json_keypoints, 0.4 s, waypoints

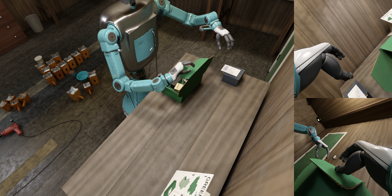R 538 -41 1064, 44 83 -34, 15 30 94, 26, tips 16 23 125, 21 65 125, 4 64 126. L 615 228 1075, 50 -28 -82, -78 28 -56, 63, tips 15 -8 124, 21 -86 126, 4 -87 126. Base. Camera 910 -765 1804, -46 42 -79, 75 66 -9
{"right": {"points": [485.4, -140.6, 1104.8, 534.2, -47.5, 1042.6, 541.4, -33.6, 1085.9], "thumb": [16.3, 23.3, 125.0], "index": [20.7, 64.6, 125.5], "middle": [4.4, 64.1, 125.6]}, "left": {"points": [555.4, 261.7, 1173.7, 582.8, 239.3, 1051.8, 647.1, 216.4, 1098.5], "thumb": [14.9, -8.4, 124.5], "index": [20.9, -85.7, 125.7], "middle": [4.1, -86.5, 125.6]}, "base": [0.0, 0.0, 0.000]}

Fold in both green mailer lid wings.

{"right": {"points": [490.0, -142.3, 1101.4, 539.3, -48.0, 1042.9, 545.1, -36.6, 1077.9], "thumb": [15.4, 31.3, 123.4], "index": [20.7, 60.0, 124.4], "middle": [4.4, 62.6, 124.6]}, "left": {"points": [555.9, 261.4, 1173.0, 583.3, 238.9, 1051.2, 647.3, 216.2, 1097.7], "thumb": [15.0, -8.2, 124.4], "index": [20.9, -85.9, 125.7], "middle": [4.1, -86.3, 125.6]}, "base": [0.1, -0.2, 0.000]}
